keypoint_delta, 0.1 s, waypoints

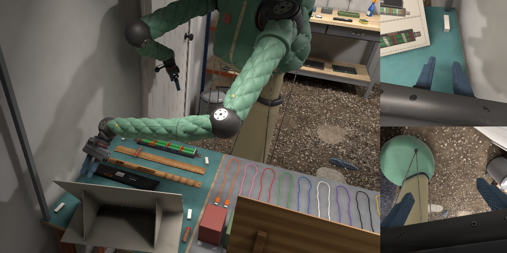R -42 917 1802, 24 96 15, -37 -6 93, 110. L -376 922 967, -39 71 -59, -83 1 56, 29. Base. Camera 1004, 3 57 82, 100 -6 0

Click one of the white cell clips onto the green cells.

R501500500498502501498501501 L484510477489488496487489493 B500500500
